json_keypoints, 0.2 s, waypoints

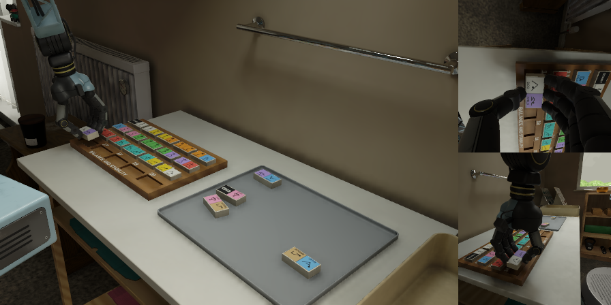R 690 422 828, 15 -11 -98, 95 -24 17, 30, tips 0 -28 175, 30 26 178, 0 26 178, -30 26 177. Camera -145 -607 1365, 76 47 -44, 53 -85 1
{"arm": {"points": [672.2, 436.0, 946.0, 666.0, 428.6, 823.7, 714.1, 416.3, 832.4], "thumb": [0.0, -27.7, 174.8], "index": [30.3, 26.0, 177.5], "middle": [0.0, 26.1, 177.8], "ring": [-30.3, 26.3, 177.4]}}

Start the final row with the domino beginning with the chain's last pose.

{"arm": {"points": [672.3, 436.4, 944.7, 672.9, 427.2, 823.7, 707.2, 418.5, 829.9], "thumb": [0.0, -11.1, 168.9], "index": [30.3, 17.9, 174.7], "middle": [0.0, 16.8, 175.1], "ring": [-30.3, 17.2, 174.9]}}
